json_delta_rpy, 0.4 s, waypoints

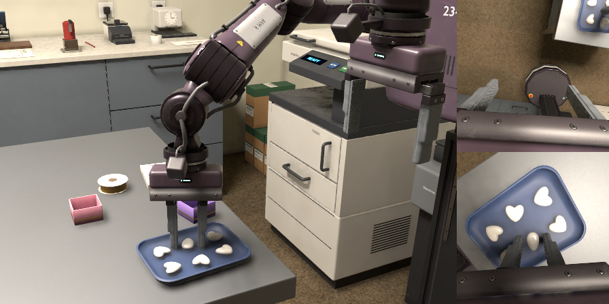R 650 4 17, 6 12 -99, 89 -46 0, 33. L 466 214 228, 0 0 -100, 0 -100 0, 110. Camera 927 638 444, -45 -81 -37, -88 48 0

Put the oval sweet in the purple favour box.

{"right": {"position": {"x": 0.1, "y": 0.3, "z": 0.1}, "grip": 0.15}, "left": {"position": {"x": -0.1, "y": 0.5, "z": -0.2}}}
